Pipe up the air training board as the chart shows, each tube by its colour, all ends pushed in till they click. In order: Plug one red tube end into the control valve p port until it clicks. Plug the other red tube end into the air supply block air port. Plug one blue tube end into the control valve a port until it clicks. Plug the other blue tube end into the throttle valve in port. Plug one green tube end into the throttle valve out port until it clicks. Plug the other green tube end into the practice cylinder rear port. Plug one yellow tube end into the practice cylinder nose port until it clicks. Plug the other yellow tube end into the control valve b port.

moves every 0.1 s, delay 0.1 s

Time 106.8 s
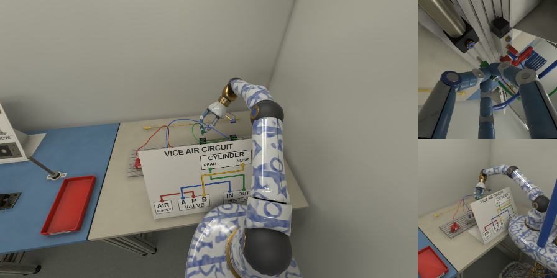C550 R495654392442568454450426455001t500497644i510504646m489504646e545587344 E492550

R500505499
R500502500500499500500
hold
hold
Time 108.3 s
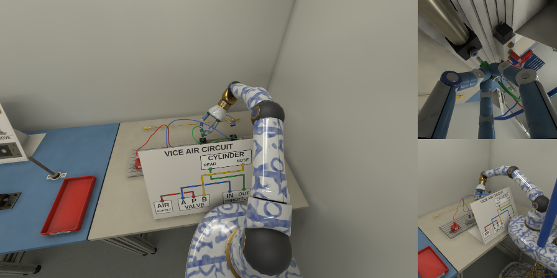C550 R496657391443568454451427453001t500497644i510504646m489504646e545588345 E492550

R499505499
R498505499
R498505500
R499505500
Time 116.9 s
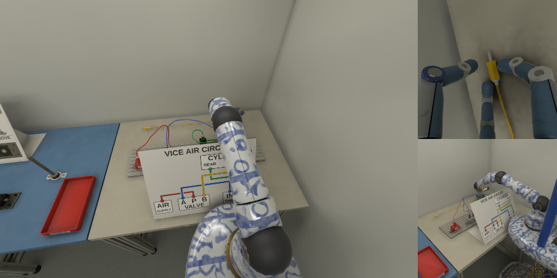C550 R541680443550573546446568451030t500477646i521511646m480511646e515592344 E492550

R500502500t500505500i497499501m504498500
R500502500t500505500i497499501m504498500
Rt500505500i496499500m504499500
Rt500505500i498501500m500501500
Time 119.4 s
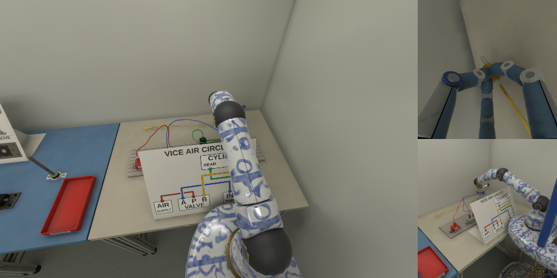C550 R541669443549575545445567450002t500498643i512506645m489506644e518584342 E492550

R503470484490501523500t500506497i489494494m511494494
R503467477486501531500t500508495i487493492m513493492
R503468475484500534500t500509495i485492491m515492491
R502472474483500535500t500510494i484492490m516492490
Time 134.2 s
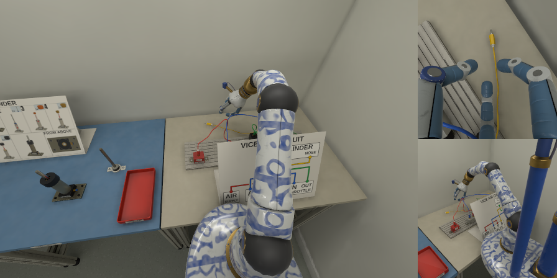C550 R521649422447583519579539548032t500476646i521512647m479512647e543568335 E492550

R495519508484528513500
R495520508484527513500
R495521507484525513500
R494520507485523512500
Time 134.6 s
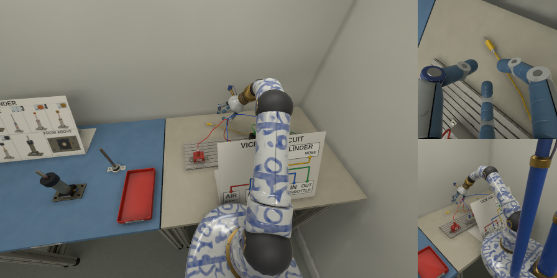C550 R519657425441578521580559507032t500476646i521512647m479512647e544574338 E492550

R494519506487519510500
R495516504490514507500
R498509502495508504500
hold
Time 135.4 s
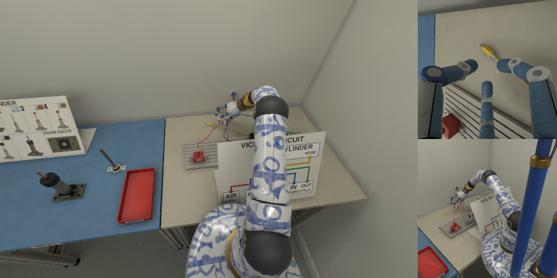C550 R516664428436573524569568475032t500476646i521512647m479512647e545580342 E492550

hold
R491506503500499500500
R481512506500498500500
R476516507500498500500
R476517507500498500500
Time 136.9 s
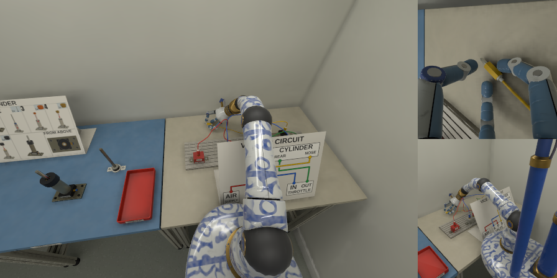C550 R502679432435573520570568478032t500476646i521512647m479512647e538594347 E492550

R500504500i496498500m504498500
R500504500t500505500i496497500m504498500
R500503500t500504500i496497500m504498500
R500502500t500504500i496497500m504498500
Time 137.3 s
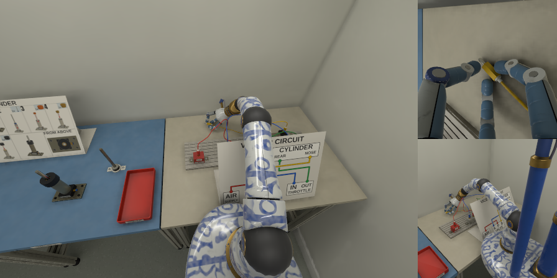C550 R502680432435573520570568478022t500481646i516510647m483510647e538595348 E492550

Rt500504500i495497500m504498500
R500501501t500504500i499500500m500501500
R499501501t500504500m500501500
R499501500t500505500
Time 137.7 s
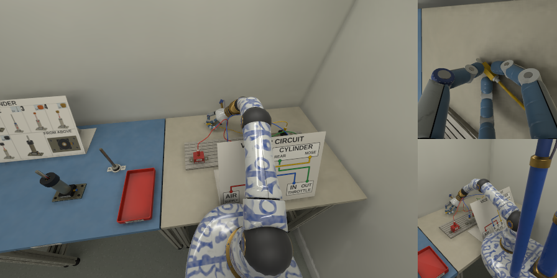C550 R502681432435573520570568478013t500487646i513506647m486507647e538596348 E492550

Rt500505500
R500501500t500505500
Rt500502498i495498497m505499498
Rt500504497i491496496m508496496
Rt500505497i491496496m509496496
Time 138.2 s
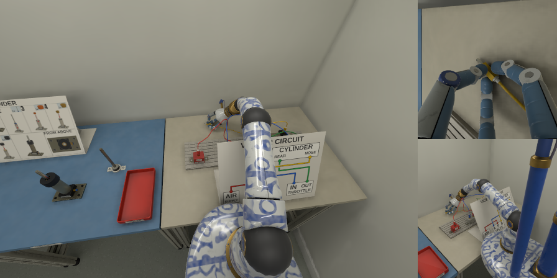C550 R502681432435573520570568478010t500491647i513507647m486507646e538596348 E492550

Ri492497497m508497497
R500497500
R500492500
R500487500
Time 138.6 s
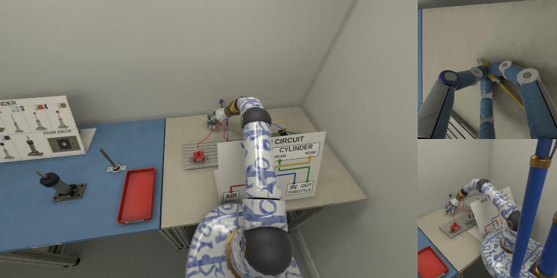C550 R502679432435573520570568478003t500495645i511504646m489505645e538595347 E492550

R500483499t500502499i493498497m506498497
R500480499t500503498i492497496m507498496
R500478500t500504498i491496496m508497496
R500486500t500505498i490496495m509496496
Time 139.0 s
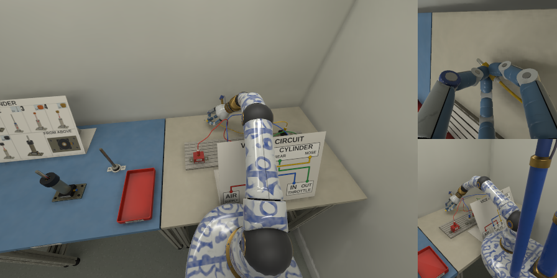C550 R502672432435573520570568478003t500495644i510504645m489505645e538591346 E492550

Rt500505497i489496494m510496495
Rt500506497i488495493m512495494
Rt500506496i487494492m513495493
Rt500507496i486494492m514494492
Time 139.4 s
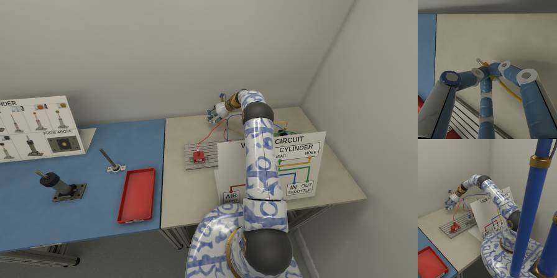C550 R502670432435573520570568478002t500496644i510504645m489504645e538589346 E492550

Rt500508495i485493491m515494491
R499500500i484493490m515493491
Rt500509495i483492490m516493490
Rt500510494i482492488m518492489
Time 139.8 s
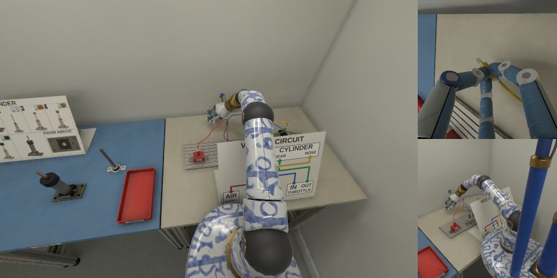C550 R502670432435573520570568478001t500497644i510504645m489504645e538589346 E492550

Ri481491488
hold
hold
R501484499498500496500
R502466497495501492500
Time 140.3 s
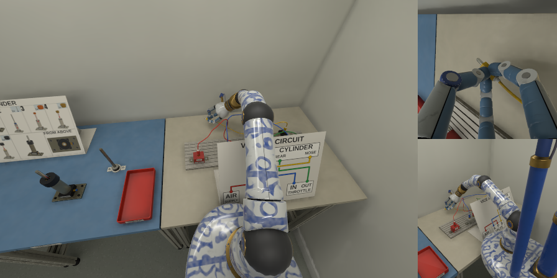C550 R502670432436574520571567478001t500497644i510504646m489504645e537588345 E492550

R505450491491501485500
R510441485487502479500
R518442477485503474500
R525446469483504471500
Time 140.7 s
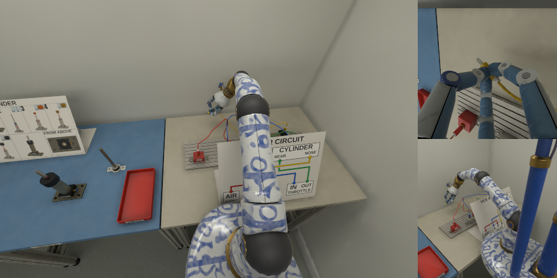C550 R506648427456589509584545468001t500497644i510504646m489504645e528577340 E492550

R530455462482504468500
R534466457482504466500
R538477454482505465500
R540487452483505465500
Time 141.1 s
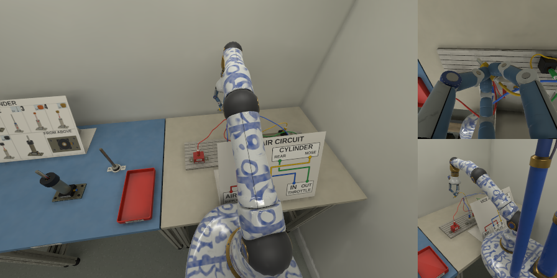C550 R521631410501599487590494457001t500497644i510504646m489504645e518571335 E492550

R540498450484504466500
R539508451486503468500
R536519457488503472500e468501487
R530529464490502476500e471510494
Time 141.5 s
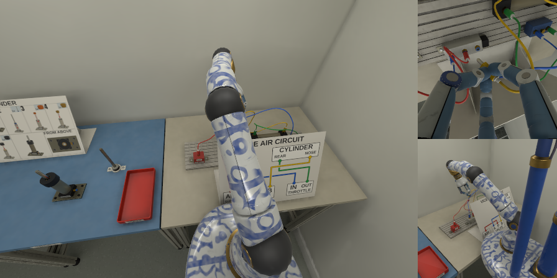C550 R538631391539587469576450458001t500497644i510504646m489504645e509567330 E492550

R519533477493501482500t500510494
R511531487495500487500
R505519494497500493500m519492488
R501506498
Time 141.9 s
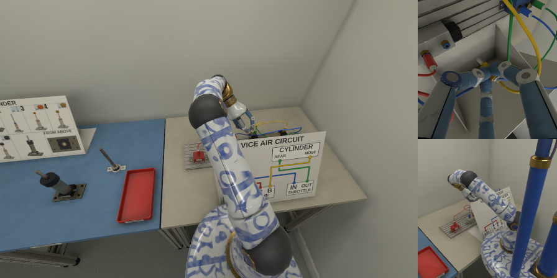C550 R548643380560569459558428463001t500497644i510504646m489504645e500572329 E492550

hold
hold
hold
hold
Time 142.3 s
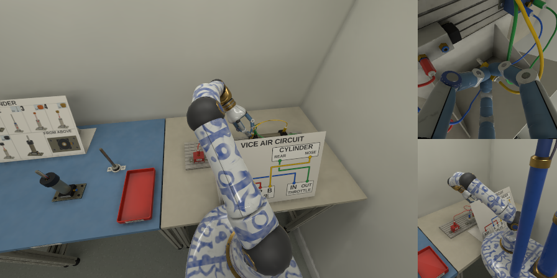C550 R548645379561567459557426463001t500497644i510504646m489504645e499573329 E492550

hold
hold
hold
hold
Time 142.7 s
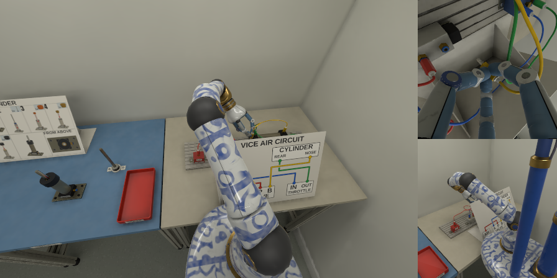C550 R548645379561567459557426463001t500497644i510504646m489504645e499573329 E492550

hold
hold
hold
hold
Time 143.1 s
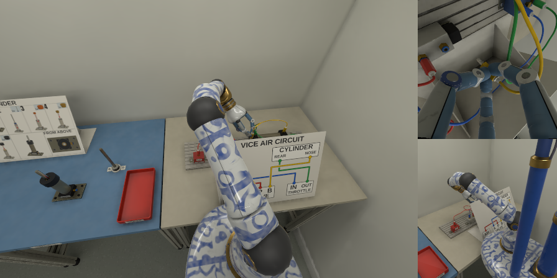C550 R548645379561568459557426463001t500497644i510504646m489504645e499573329 E492550

hold
R492511497500500499500
R485521494
R483523494499500498500
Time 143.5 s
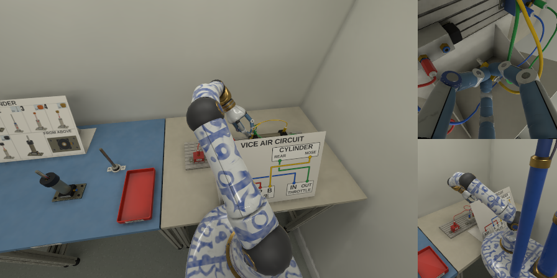C550 R546647379561567459556426463001t500497644i510504646m489504645e498574330 E492550

R486520495
R491515497
R496511498500501499500
R499506499
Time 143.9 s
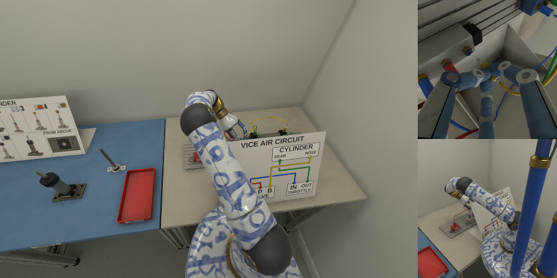C550 R541656376563565458555424464001t500497644i510504646m489504645e494580330 E492550

R500502500500500500500
hold
R500499500
hold
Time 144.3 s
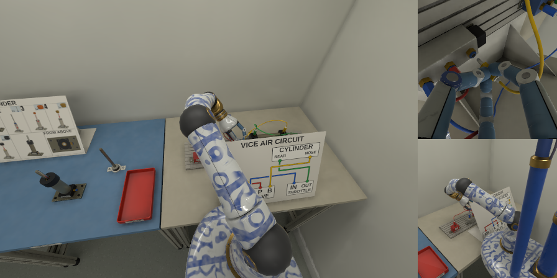C550 R540657376563565457554424464001t500497644i510504646m489504645e493580330 E492550

hold
hold
hold
R500503500502502501500
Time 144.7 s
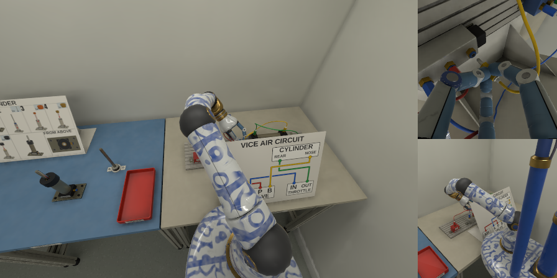C550 R540657376563565458554424464001t500497644i510504646m489504645e494580330 E492550

R500505500505503501500
R501506500504502501500
R501505498
R501505498
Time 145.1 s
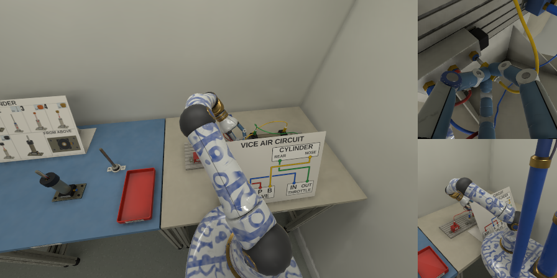C550 R541659376561568459554426459001t500497644i510504646m489504645e494579330 E492550

R500504498
R500505499
R500505500
R500506500m519491488
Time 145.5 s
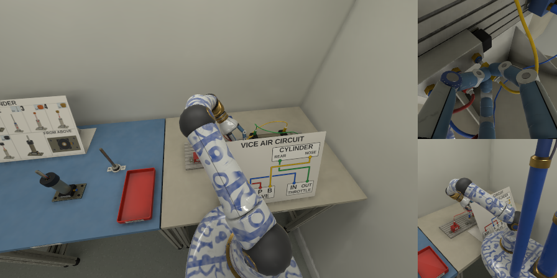C550 R541661376561568459554427459001t500498643i510505646m489505646e493580330 E492550

R501507500
hold
hold
hold
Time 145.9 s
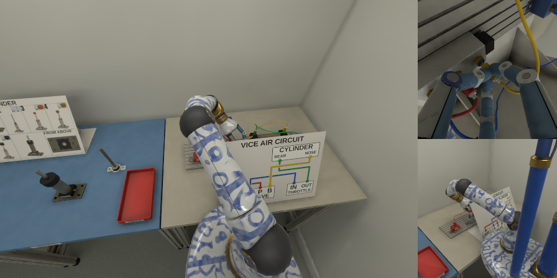C550 R541662376561568459554426459001t500498643i510505646m489505646e493581331 E492550

hold
R501501500
R501500500501500501500t500504497i485492491m514493491
R501499499504500506500t500493501i496499497m504499497
R503497498509500513500t500483503i506505500m494505500
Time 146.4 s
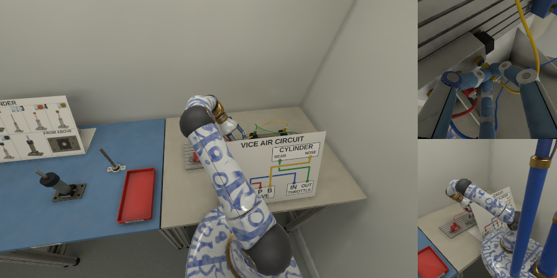C550 R541662376561568459554427459001t500498643i510504646m489505645e493580330 E492550

R504494496514500520500t500483503i508507501m492506501
R506490495518500526500i509507502m492507502
R506488495519500529500i507506502m495504502
R506487495519500529500i503502501m499501501
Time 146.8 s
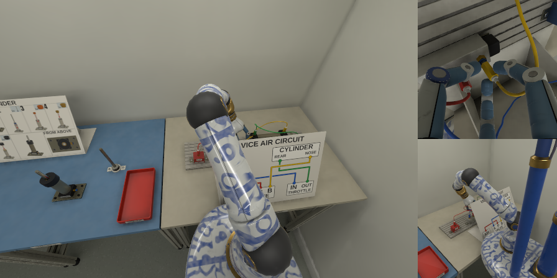C550 R542660375539589474571454447023t500480646i517510646m483510646e502563323 E492550

R505488496517500525500i500499500
R504490497514500519500
R503494499508500511500
Ri499500500
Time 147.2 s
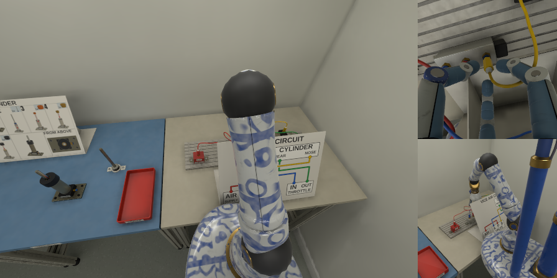C550 R542656374504600498581496441027t500479646i519511647m481511647e520546312 E492550

hold
hold
hold
hold
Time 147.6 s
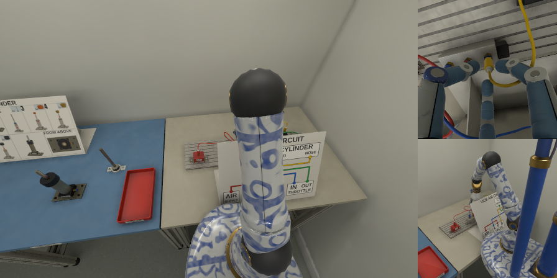C550 R543656374500600500581500441026t500479646i519511647m481511647e522545311 E492550

hold
R500500499t500501500i498499500m501499500
R501500498t500505500i495497500m505497500
R501501499
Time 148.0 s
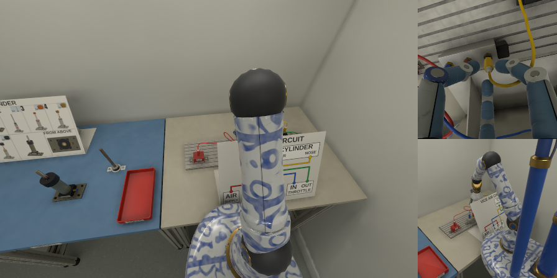C550 R543656374500600500581500441026t500479646i518510647m482511647e522545311 E492550

Rt500505500i495497500m505497500
Rt500505500i495497499m505497499
R500500500t500505500i495497499m505497499
Rt500505500i495497500m505497500
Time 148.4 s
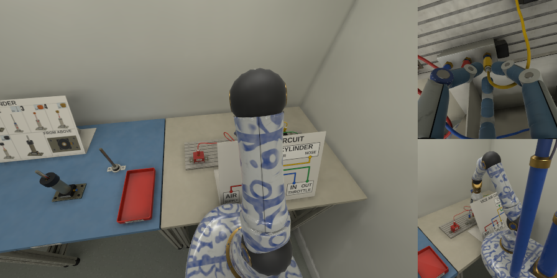C550 R543656374500600500581500441011t500487646i512506647m488507647e522545311 E492550

R500501500t500505500i496498500
R500503500t500505500i496498500m504498500
R500505500t500499500i499500500m505497500
R500507500t500504498i494497497m506496497
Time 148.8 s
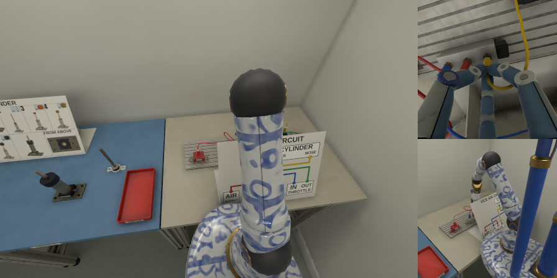C550 R543657374500600500581500441003t500491647i508505647m492505647e522546311 E492550

R500509500t500510495i487493492m512493492
R500510500t500507497i491496495m508496495
R499511500
R499509500
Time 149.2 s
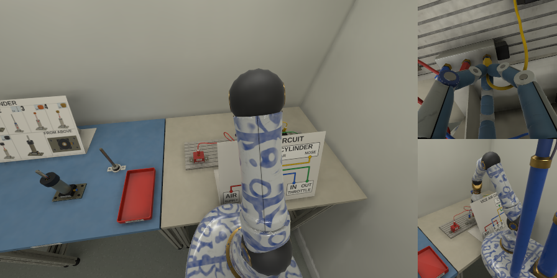C550 R543658374500600501581500441001t500491646i508504646m492504647e522546312 E492550

R500509499
hold
hold
R500505500t500503498i495497497m504497497
R500499500t500488501i508505501m491505501
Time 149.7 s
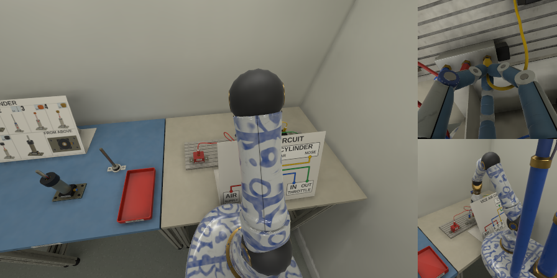C550 R543658374500600501581500441002t500491646i508504646m493504646e522546313 E492550

R500491499t500475501i522513501m477513501
R500480499t500472501i526516501m473516501
R500466500t500479500i520512500
R500458500t500489499
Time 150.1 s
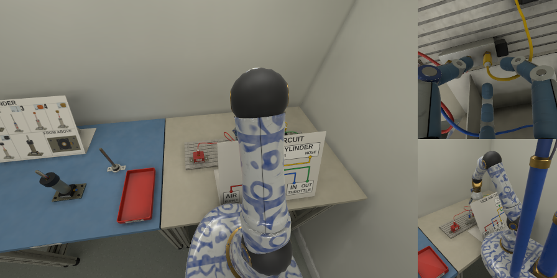C550 R543652374500600500581500441051t500466647i529517647m471517647e522545310 E492550

R500455500
R500455500
R500454500
R500455499
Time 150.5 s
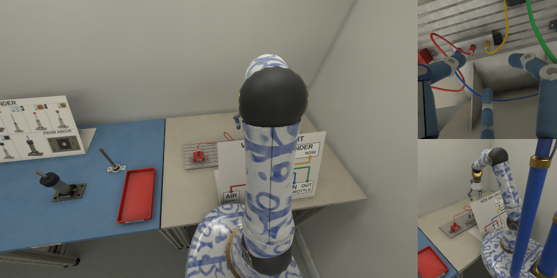C550 R543630374500600501581500441066t500458646i535520647m464521647e525539299 E492550

R500463500
R500475500
R500487501
hold
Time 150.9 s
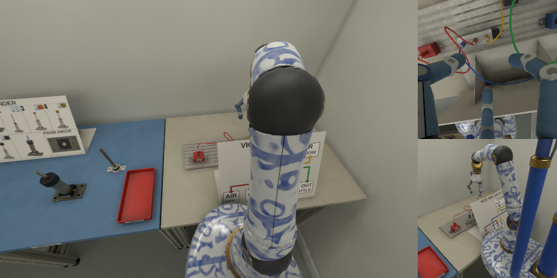C550 R543619374500600501581500441066t500458646i535520647m464521647e526537296 E492550

hold
hold
R500500499
hold
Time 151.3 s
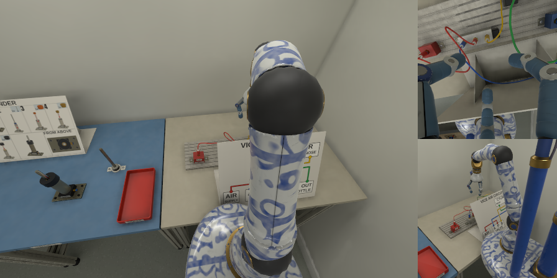C550 R543618374500600500581500441066t500458646i535520647m464521647e526537296 E492550

hold
hold
hold
hold
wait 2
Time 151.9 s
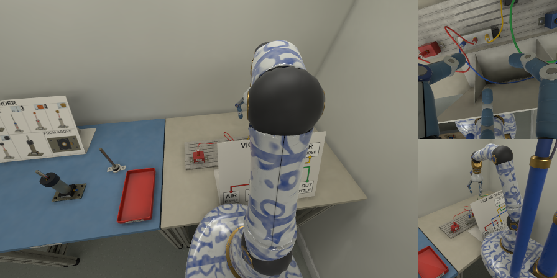C550 R543618374500600500581500441066t500458646i535520647m464521647e526537296 E492550

hold
hold
hold
hold
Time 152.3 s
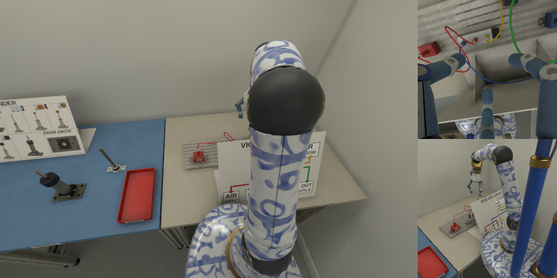C550 R543618374500600500581500441066t500458646i535520647m464521647e526537296 E492550

hold
hold
hold
hold
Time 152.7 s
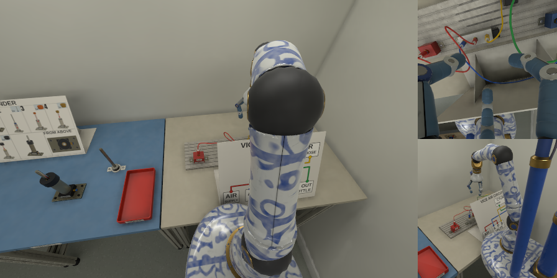C550 R543618374500600500581500441066t500458646i535520647m464521647e526537296 E492550

done
